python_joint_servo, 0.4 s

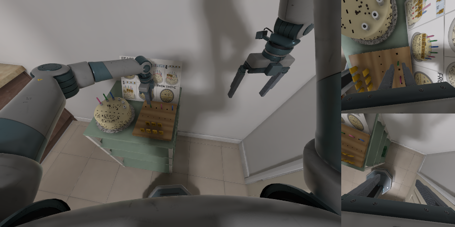R joints 141 -16 144 122 -129 -44 -63, 491 -348 332, -1 0 -100, 0 -100 0, 128. L joints 81 20 -98 74 84 -77 134, 692 101 94, 0 0 -100, 98 -22 -1, 28. Torso joints 856. Base. Camera 131 -5 711, 59 -3 -81, -6 -100 0
right.servo_j([2.468, -0.285, 2.521, 2.122, -2.254, -0.774, -1.099])
right.gripper.move(0.128)
left.servo_j([1.405, 0.342, -1.718, 1.297, 1.470, -1.338, 2.331])
left.gripper.move(0.028)
torso.move(0.856)
base.move(0.000, 0.000, 0.000)

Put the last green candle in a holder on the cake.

left.servo_j([1.401, 0.343, -1.717, 1.298, 1.465, -1.332, 2.331])
